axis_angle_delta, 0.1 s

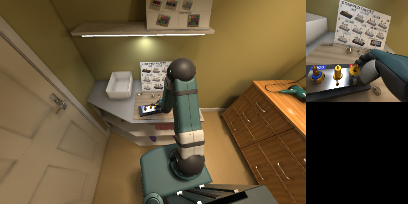R 541 13 71, 24 36 -90, 85 -53 1, 28, tips 16 27 124, 24 69 126, 6 69 125. Base. Head -12 52. Camera 14 157 821, 61 -13 -78, -21 -98 0

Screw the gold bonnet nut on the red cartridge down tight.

position: -0.2 -0.2 -0.1; rotation: 0.64 -0.50 -0.58 22.5; gripper: 1.3; thumb: 0.1 1.5 -0.4; index: -0.2 -1.1 -0.3; middle: 0.0 -0.6 -0.2
base: 0.0 0.0 0.0
